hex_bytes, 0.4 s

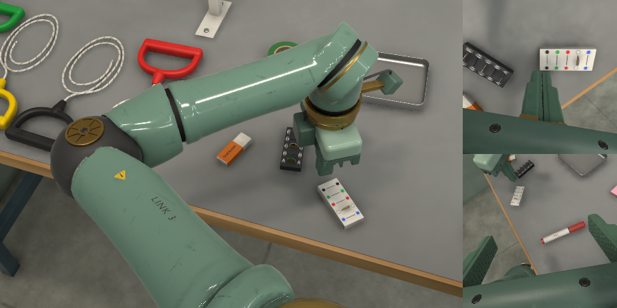R 364 535 382, -59 67 44, 65 8 76, 110. L 89 720 492, 0 100 1, 21 1 -98, 0. Camera 782, -5 81 58, 100 6 0

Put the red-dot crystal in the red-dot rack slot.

80080080080080080000089696A83A7F98075B7FDA
